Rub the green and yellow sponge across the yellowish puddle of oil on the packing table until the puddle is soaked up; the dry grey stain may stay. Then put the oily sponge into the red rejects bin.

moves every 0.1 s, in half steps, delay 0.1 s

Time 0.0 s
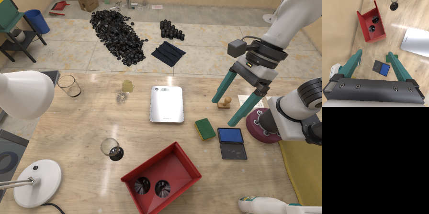C560 R544588296473590465482531594080

hold
R502508503499494503500
R504522510499482506500
R505542516498468508500
R508558523496454512500
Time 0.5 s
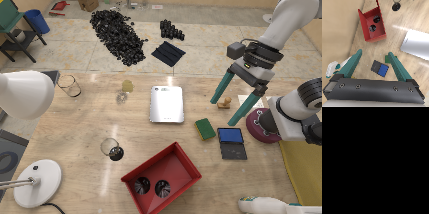C560 R544592298474589462470531590080

R511568529495446515500
R512572530496442517500
R512574530497442518500
R512574530497442518500
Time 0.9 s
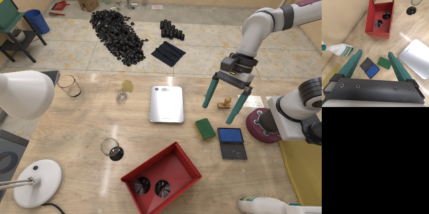C560 R547607304482584449434528570080

R512572530496442517500
R513574532496442517500
R513574532497442518500
R512574533497442518500
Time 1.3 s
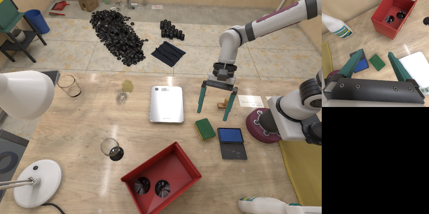C560 R549622310494581441409520536080

R513572535499442517500
R514574534499442517500
R514574534497444518500
R514572534496444517500
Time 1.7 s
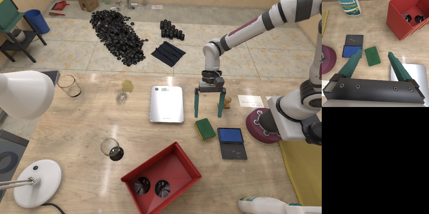C560 R552638317509579440400508496080

R512560530497452514500
R508546523499464510500
R504528514500480507500
R502512506502492503500
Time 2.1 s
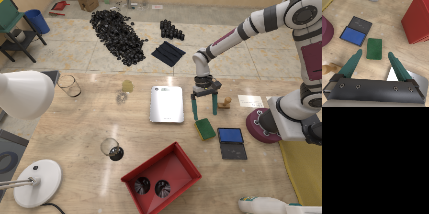C560 R554648322519579442405500469080

hold
hold
R502516492
R505532485
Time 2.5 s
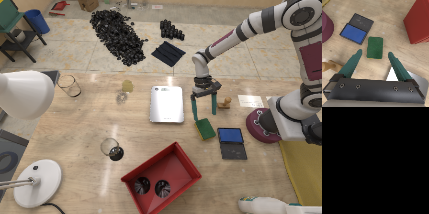C560 R554649322519580443405500469080

R507546481
R509552480
R509548480
R505538482
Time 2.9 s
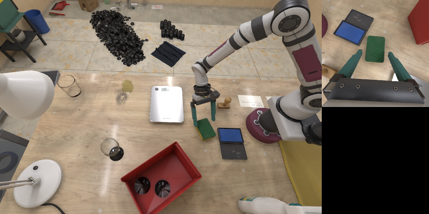C560 R556659318519580443405501469080

R503530486
R504526488
R503516493
hold
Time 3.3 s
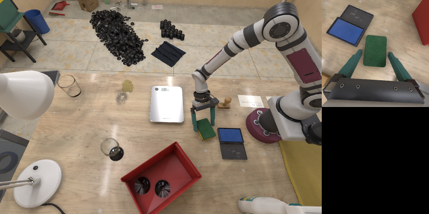C560 R556664315519580443405500469080

hold
R500500500500502500463
hold
hold
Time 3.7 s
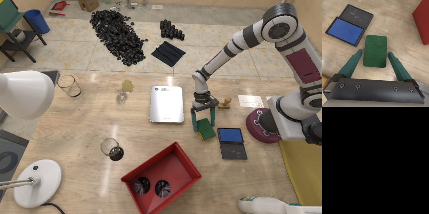C560 R556665315519580443405500470073

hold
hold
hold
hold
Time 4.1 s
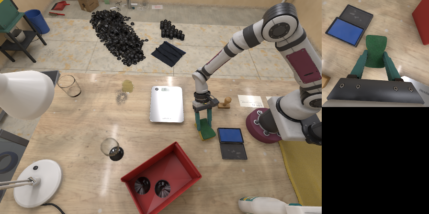C560 R556664315519580443405500470045

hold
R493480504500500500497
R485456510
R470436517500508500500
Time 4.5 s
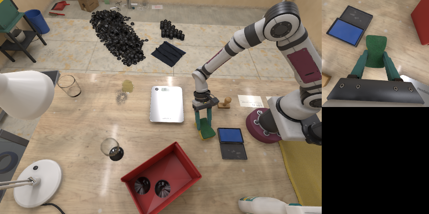C560 R555660316518580443405500470046

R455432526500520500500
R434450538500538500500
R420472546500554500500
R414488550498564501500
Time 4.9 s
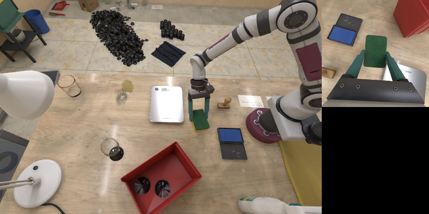C560 R543650323504580440400501494061

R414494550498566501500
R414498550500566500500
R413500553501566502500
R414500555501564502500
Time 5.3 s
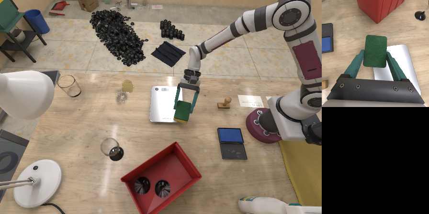C560 R525649334478580444408501538064

R415498557501566502500
R415498557501566502500
R416498558501566502500
R418498557501566502500
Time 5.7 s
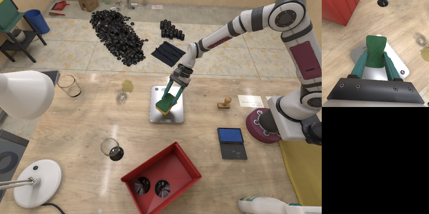C560 R508649345456580459433501575044

R422498557503564501500
R437498547503552501500
R455498533501538502500
R476498518501522502500
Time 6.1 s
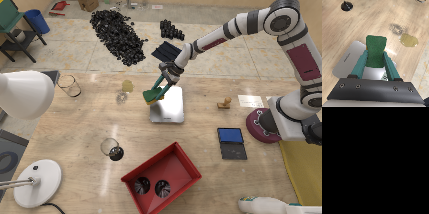C560 R495648354444580478464501593044

R490500506501508502500
hold
hold
R488504515501508502500
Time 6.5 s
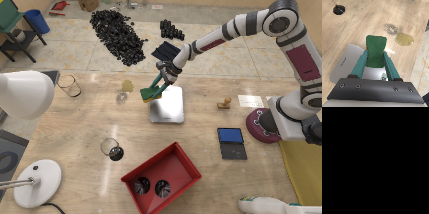C560 R494648355443580480467500595044

R474508531500516504500
R459512547499526506500
R447516562500534507500
R441518568500538507500
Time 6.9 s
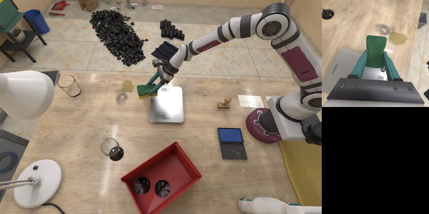C560 R486651364438578490484500599044

R441518571500540507500
R439518572502540506500
R439520572503538508500
R442524565503530508500
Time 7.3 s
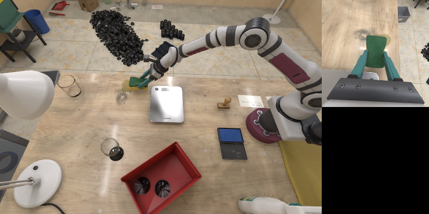C560 R474655379435576507510500599044

R448530557502522506500
R456534547500514504500
R465534539
R471532533
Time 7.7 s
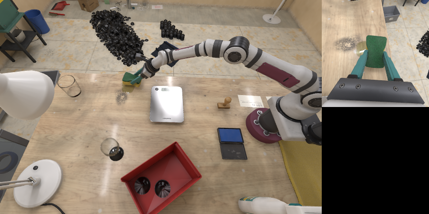C560 R465662388434574513521501598044

R477528524
R482518505
R485512484503496501500
R479508456502492499500
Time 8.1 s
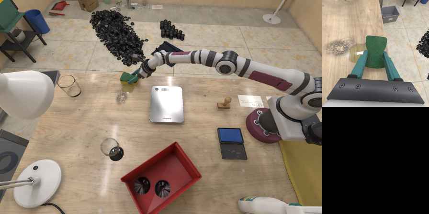C560 R461665390434574514520500598044

R475506435500490500500
R474506426498488501500
R477506427498488501500
R483506440499490498500
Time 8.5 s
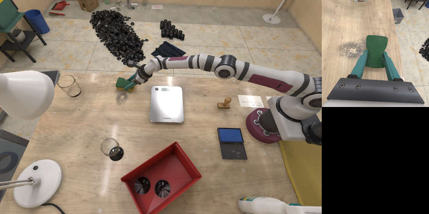C560 R456665377432573509513500599044

R489506457499492498500
R500506486499496498500
R510506512497502499500
R522506538497508499500
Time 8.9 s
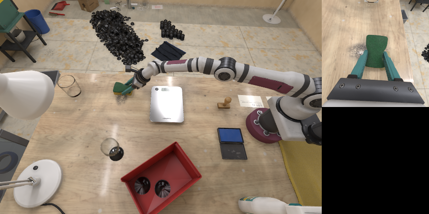C560 R456665374433573507511500599044

R532506558500510500500
R540506567502512499500
R540504567501512497500
R534504554501508497500
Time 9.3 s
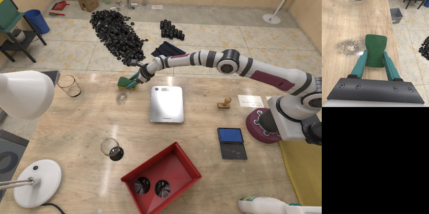C560 R462665386433573512518500598044

R524506534501506497500
R506506498501500497500
R494506468500496500500
R484506446500492500500
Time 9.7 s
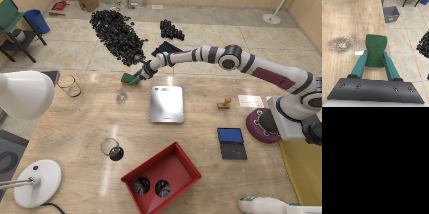C560 R464665387433573513519500598044

R478506431499488498500
R477504427499486498500
R479502426499488498500
R485486424499490498500
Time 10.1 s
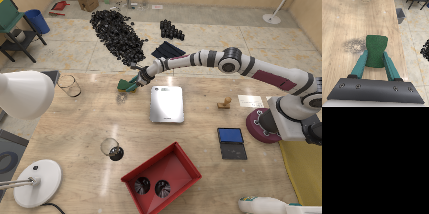C560 R459665373433573508511500599044

R497466424499492498500
R512444426501492497500
R526432429498488494500
R540428429498480489500
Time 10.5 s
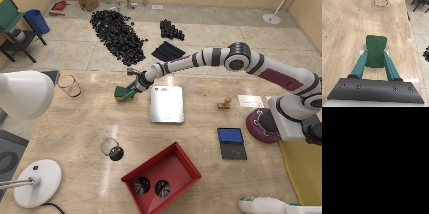C560 R461655358434575504505500600044

R549430431500476488500
R543444444500478488500
R534460460499484491500
R519478478498490494500
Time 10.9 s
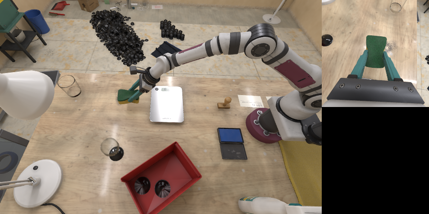C560 R469644347439579495491499600044

hold
hold
hold
R506488484500498500500
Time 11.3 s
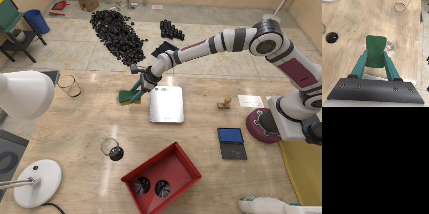C560 R470643346440580493489500599044

R511472465500494500500
R517456442501492497500
R524446426501490497500
R529442415501488497500
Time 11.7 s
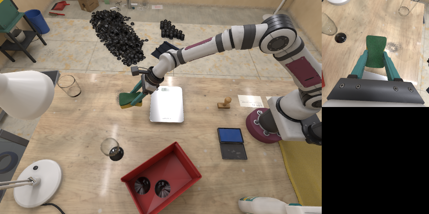C560 R474635335441580491484500599044

R530446410499488498500
R531456404499486498500
R533466399501486497500
R535476395501484497500
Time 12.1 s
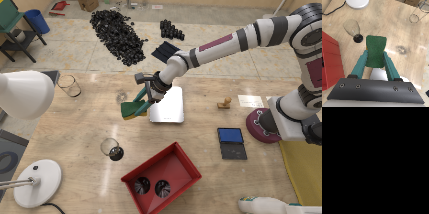C560 R480625316443581486476499597044

R535484395501484497500
R535492395499484498500
R534496393499486498500
R537500394498486497500
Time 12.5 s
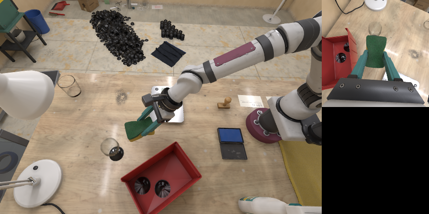C560 R488623294445581481466499594044

R535500392500484496500
R535502392501484497500
R535502395499484498500
R534512400499486498500
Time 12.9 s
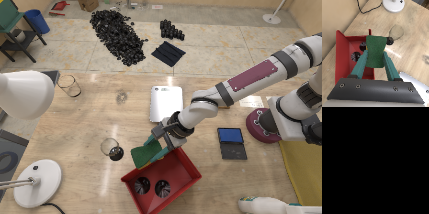C560 R495623273449582476457499590044

R530528410499486498500
R521556437499490498500
R511576465
R505590485
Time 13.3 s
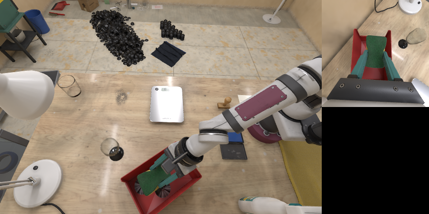C560 R499633259451583473451500587044

R502590496
R500580500
R500568500
R500554500
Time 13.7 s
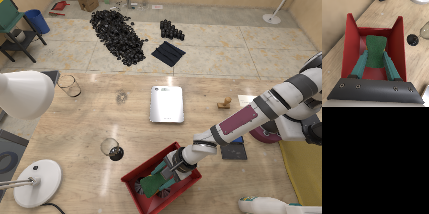C560 R500650259451583472451500587044

R500538500
R500520500
hold
hold
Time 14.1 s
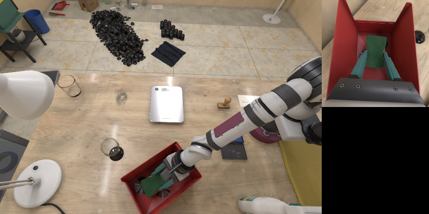C560 R500656259451583472451500587044

hold
hold
R500498500500500500526
hold
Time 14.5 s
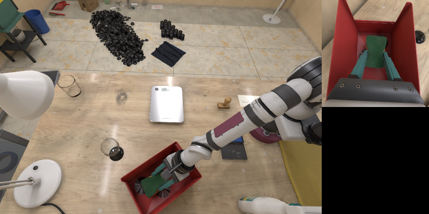C560 R500655259451583472451500587045

R500500500
hold
R500498500
R500482500
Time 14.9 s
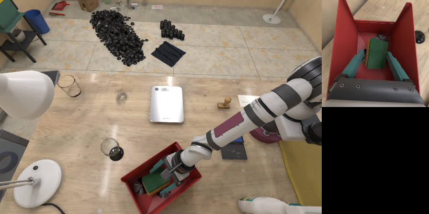C560 R500655259451583472451500587070

R500464500
R500444500
R500428500
R500420500
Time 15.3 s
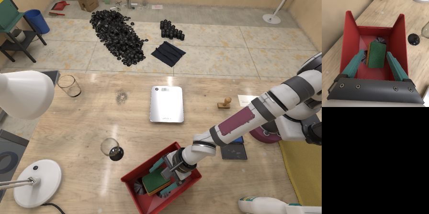C560 R500645259451583472451500587070

R501420502500500500510
R508420505
R517422508
R536428515
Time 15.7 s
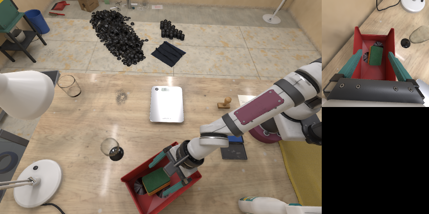C560 R501628260451583472451500587080

R549440521498500501500
R546454520
R533470515
R517486508500498500500
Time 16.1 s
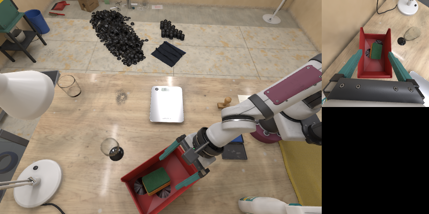C560 R510618263450582472451500587080

hold
hold
hold
hold
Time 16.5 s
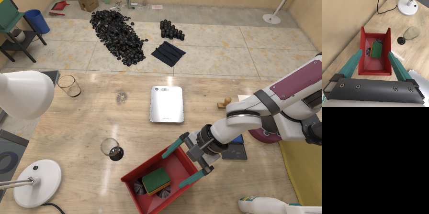C560 R511617264450582471450500587080

hold
hold
hold
hold
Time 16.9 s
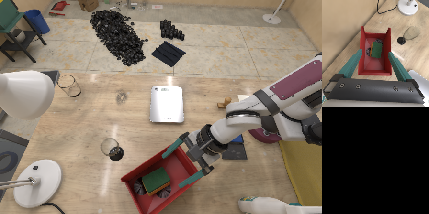C560 R511617264450582471450500587080

hold
hold
hold
hold
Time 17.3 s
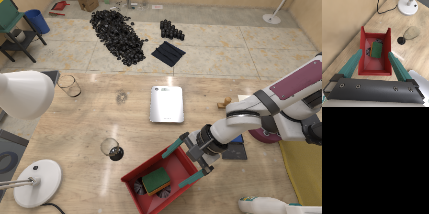C560 R511617264450582471450500587080

hold
hold
hold
hold
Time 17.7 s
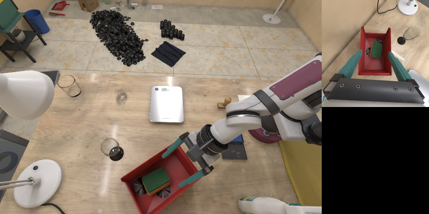C560 R511617264450582471450500587080

done
